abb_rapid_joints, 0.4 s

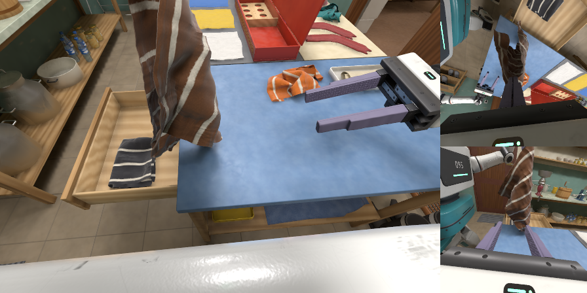R joints 62 92 -67 115 161 -61 -85, 364 -204 1013, 8 95 -31, 100 -8 0, 65. L joints 112 29 -51 93 111 -106 -153, 393 58 1228, 21 -45 -87, 80 58 -11, 1. Torso joints 291. Base. Head -5 56. Camera 141 -6 1248, 56 -5 -83, -9 -100 0
T_ROB_R: MoveAbsJ [62.0,91.6,-66.9,115.4,160.8,-61.2,-85.4], vmax, fine, tool0;
T_ROB_R: g_MoveTo 64.8;
T_ROB_L: MoveAbsJ [112.1,28.7,-50.6,93.1,111.3,-106.5,-152.7], vmax, fine, tool0;
T_ROB_L: g_MoveTo 1.2;
Set_torso [291.5];
Set_base [0.0,0.0,0.0];
Set_head [-5.0,56.0];

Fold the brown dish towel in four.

T_ROB_L: g_MoveTo 0.0;
